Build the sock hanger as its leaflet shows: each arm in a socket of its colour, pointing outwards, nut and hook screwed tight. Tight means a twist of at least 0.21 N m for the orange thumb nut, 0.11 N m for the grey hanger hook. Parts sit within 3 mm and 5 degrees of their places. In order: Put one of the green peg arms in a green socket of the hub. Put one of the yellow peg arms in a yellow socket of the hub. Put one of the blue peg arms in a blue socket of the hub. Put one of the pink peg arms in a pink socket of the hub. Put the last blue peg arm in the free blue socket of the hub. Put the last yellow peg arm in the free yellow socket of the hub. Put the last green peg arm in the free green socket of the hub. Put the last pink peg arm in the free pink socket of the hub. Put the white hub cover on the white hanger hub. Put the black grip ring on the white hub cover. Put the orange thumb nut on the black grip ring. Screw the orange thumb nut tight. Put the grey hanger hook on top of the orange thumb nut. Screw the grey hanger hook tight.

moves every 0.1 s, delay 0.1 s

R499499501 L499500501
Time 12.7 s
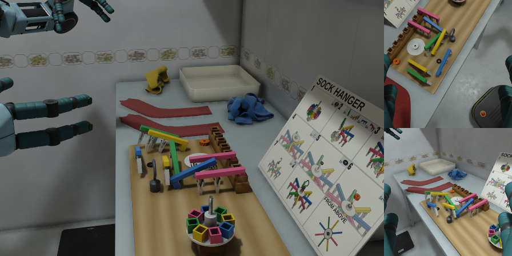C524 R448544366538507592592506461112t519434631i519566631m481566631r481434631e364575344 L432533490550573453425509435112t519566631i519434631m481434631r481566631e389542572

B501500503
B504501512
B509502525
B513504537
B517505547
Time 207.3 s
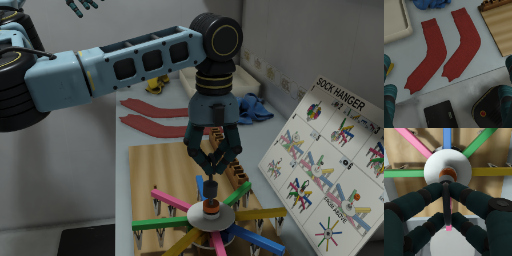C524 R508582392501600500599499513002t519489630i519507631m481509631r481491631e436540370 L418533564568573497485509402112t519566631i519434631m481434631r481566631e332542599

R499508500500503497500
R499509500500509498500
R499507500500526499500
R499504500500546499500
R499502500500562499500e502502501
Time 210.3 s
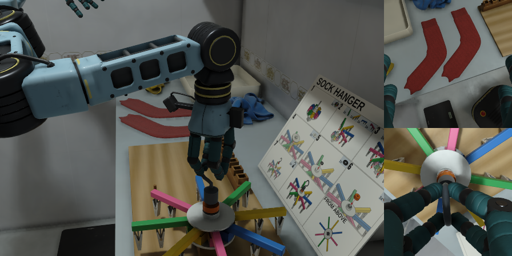C524 R508585392502600502560497580001t519489630i519507631m481509631r481491631e435542369 L418533564568573497485509402112t519566631i519434631m481434631r481566631e332542599

R499501499500538499500
hold
hold
R499501500500503500500
hold
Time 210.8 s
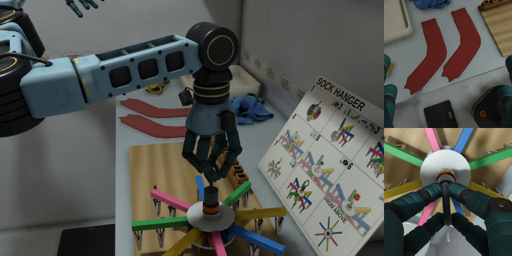C524 R508585392503600501583497556001t519489630i519507631m481509631r481491631e434542369 L418533564568573497485509402112t519566631i519434631m481434631r481566631e332542599

hold
R499501499
Rt500504499i500494498m500493497r500506497
Rt500499500i500499500m500499500r500499500
Rt500498500i500502500m500502500r500498500
Rt500496500i500504500m500504500r500496500
Rt500490500i500515499m500512500r500489500
Rt500481500i500525499m500521499r500480500
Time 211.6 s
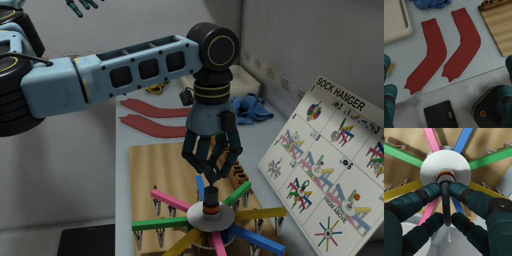C524 R508585392503600501583497555008t519485631i519510632m481512631r481488631e434542369 L418533564568573497485509402112t519566631i519434631m481434631r481566631e332542599

Rt500486500i500520499m500517500r500483500
Rt500492500i500512500r500489500
Ri500503500
hold
R499499500500487500500e502502501
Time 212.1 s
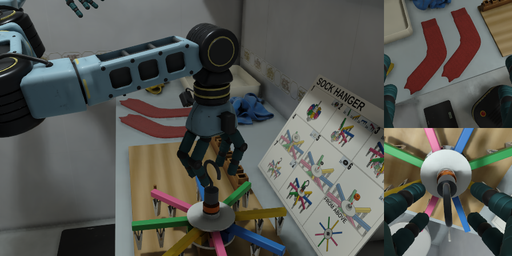C524 R508585392503600501583497556044t519470631i519531631m481530631r481470631e434542369 L418533564568573497485509402112t519566631i519434631m481434631r481566631e332542599

R499499500499465500500
R499499500498444500500
R498499500498432500500e503499501
R498499500498427500500
R499499500498425500500e502502501
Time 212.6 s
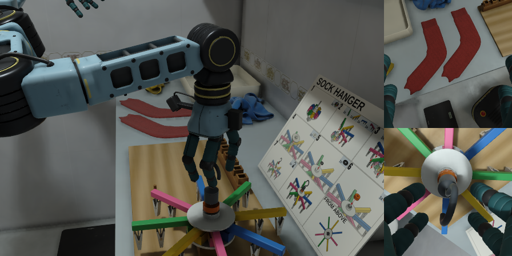C524 R508585392502600501538498593044t519470631i519530631m481530631r481470631e435542369 L418533564568573497485509402112t519566631i519434631m481434631r481566631e332542599

R499499500498425500500
R499498500498425501500
R498498500498425501500
R498498500499424501500e502500501
R499499500499424501500
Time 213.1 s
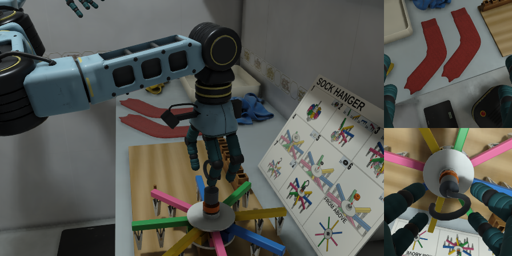C524 R508585392501600500439500579044t519470631i519530631m481530631r481470631e435541370 L418533564568573497485509402112t519566631i519434631m481434631r481566631e332542599

R499499500499424501500
R499499500499424500500
R499499500500425500500e500500500
R498499500500425500500
R498499500500425500500
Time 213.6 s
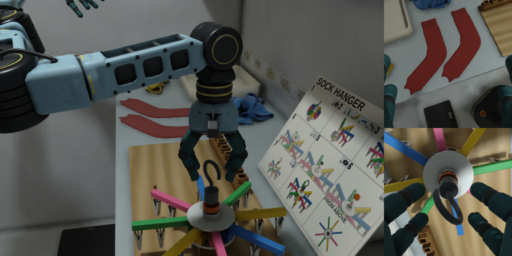C524 R508585392500600499401500486044t519470631i519530631m481530631r481470631e436541370 L418533564568573497485509402112t519566631i519434631m481434631r481566631e332542599

R499499500500424500500e499502500
R499500500500424500500
R499500500500424501500
R499500500500425501500
R499499500500425500500e500499500
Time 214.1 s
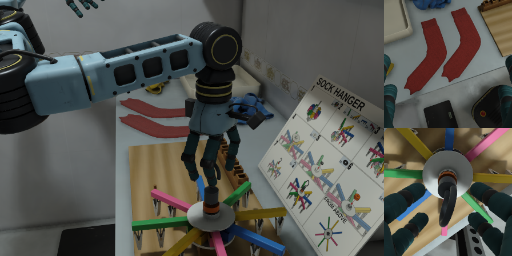C524 R508585392500600499464499407044t519470631i519530631m481530631r481470631e436540370 L418533564568573497485509402112t519566631i519434631m481434631r481566631e332542599

R498499500500424500500
R498499500500424500500
R498499500500424500500e499502500
R499499500500425501500
R499499500500425501500
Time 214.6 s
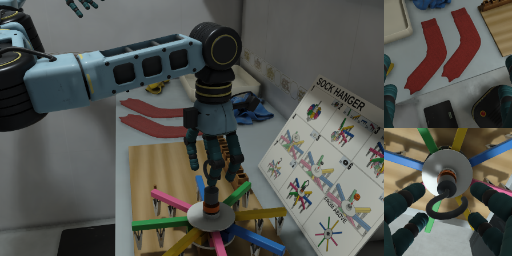C524 R508585392500600499563499422044t519470631i519530631m481530631r481470631e435540370 L418533564568573497485509402112t519566631i519434631m481434631r481566631e332542599

R499499500500424501500
R499499500500424500500e500500500
R499499500500437500500
R499499500500459500500
hold
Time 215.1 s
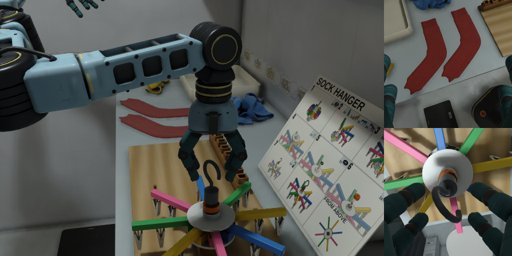C524 R508585392500600499600500510044t519470631i519530631m481530631r481470631e435540370 L418533564568573497485509402112t519566631i519434631m481434631r481566631e332542599

hold
hold
hold
hold
Rt500505500i500495500m500495500r500505500
hold
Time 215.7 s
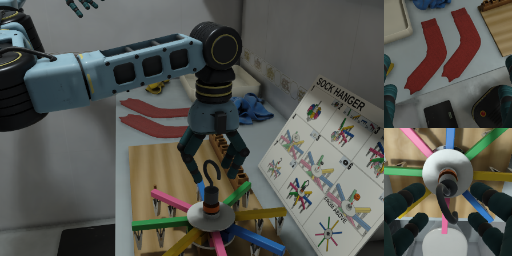C524 R508585392500600499598500521043t519471631i519530631m481530631r481470631e435540370 L418533564568573497485509402112t519566631i519434631m481434631r481566631e332542599

Ri500495500m500495500r500505500
Rt500504500i500495500m500495500r500505500
Rt500504500i500495500m500495500r500505500
Rt500504500i500495500m500495500r500505500
Rt500504500i500495500m500495500r500505500
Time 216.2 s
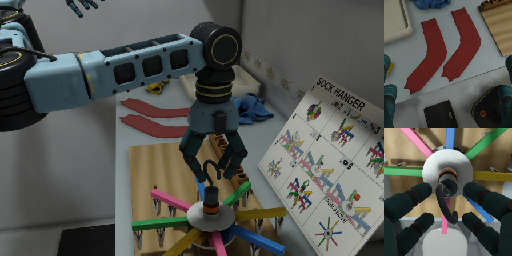C524 R508585392500600499598500521028t519478631i519522631m481522631r481478631e435540370 L418533564568573497485509402112t519566631i519434631m481434631r481566631e332542599

Rt500504500i500495500m500495500r500505500
Rt500504500i500495500m500495500r500505500
Rt500504500i500495500m500495500r500505500
Rt500499500i500495500m500499500r500505500
Ri500495500r500505500
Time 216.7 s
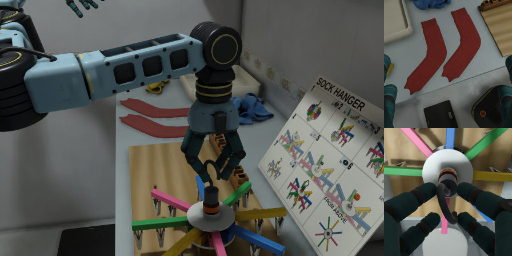C524 R508585392500600499598500521017t519482631i519516631m481518632r481484631e435540370 L418533564568573497485509402112t519566631i519434631m481434631r481566631e332542599

Ri500495500r500505500
Ri500495500r500505500
R499499500500504500500i500495500r500505500
R498500501500524500500i500495500r500505500
R498500501500546500500i500495500r500505500e499502500
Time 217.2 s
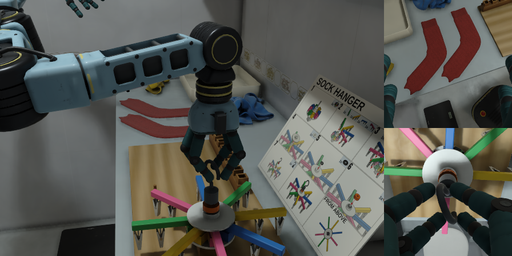C524 R508585392500600499599500514012t519480631i519508631m481518632r481492631e435540370 L418533564568573497485509402112t519566631i519434631m481434631r481566631e332542599

R498500501500563500500t500504499i500495498m500493498r500505498
R499500500500571499500t500510497i500487493m500483494r500513493
R499500500500574499500t500516494i500480487m500474488r500520487e499502500
R499499500500575499500t500515494i500481488m500475488r500520487
R498499501500576499500i500483489
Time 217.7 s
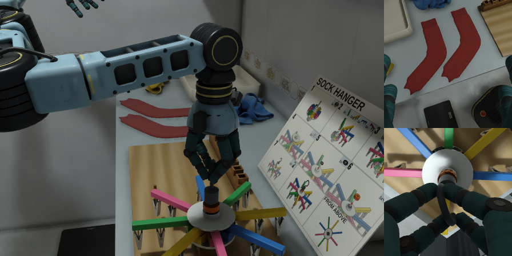C524 R508585392500600499569500428001t519484630i519501628m481514630r481497629e436540370 L418533564568573497485509402112t519566631i519434631m481434631r481566631e332542599

R498499501500576499500e499503500
R498499501500576499500
R499499500500576499500
R499499500500576499500
R499499500500576499500e500500500
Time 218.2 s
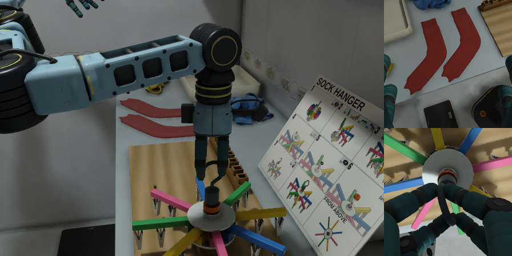C524 R508586392500600499472499404001t519484630i519501628m481514630r481497629e435540370 L418533564568573497485509402112t519566631i519434631m481434631r481566631e332542599

R499499500500576499500
R499499500500576499500e502503501
R499499500500575500500
R499499500500575500500
R499499500500576499500e499502500
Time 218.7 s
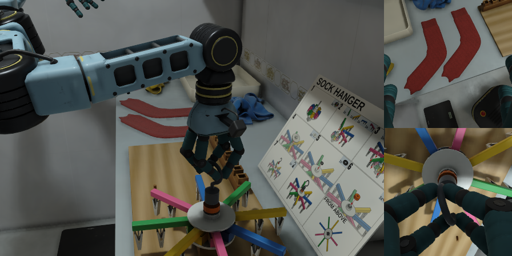C524 R508586392500600500403500477001t519484630i519501628m481514630r481497629e436541370 L418533564568573497485509402112t519566631i519434631m481434631r481566631e332542599

R499499500500576499500
R499499500500576499500
R499499500500576500500e502502501
R499499500500576500500
R499499500500576500500
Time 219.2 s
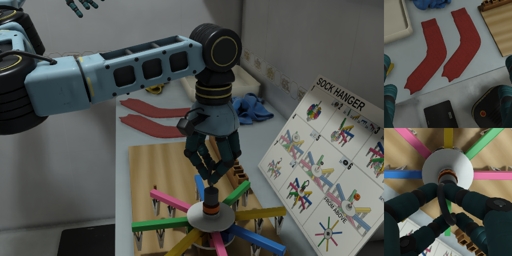C524 R508586393500600500432500574001t519484630i519501628m481514630r481497629e435541370 L418533564568573497485509402112t519566631i519434631m481434631r481566631e332542599

R498499500500575500500
R498499500500575500500e502502501
R498499500500576500500
R498499500500576500500
R499499500500576500500
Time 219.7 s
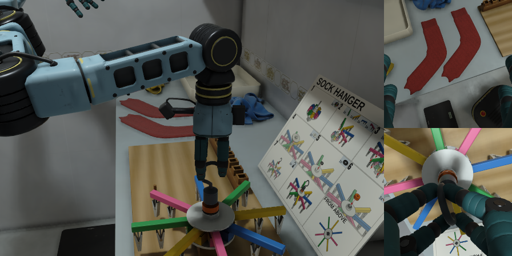C524 R508586392500600500530500595001t519484630i519501628m481514630r481497629e435542370 L418533564568573497485509402112t519566631i519434631m481434631r481566631e332542599

R499499500500572500500e502501501
R499499500500552500500r500518489
R498499500500530500500
hold
Rt500510496i500487492m500480490r500515491
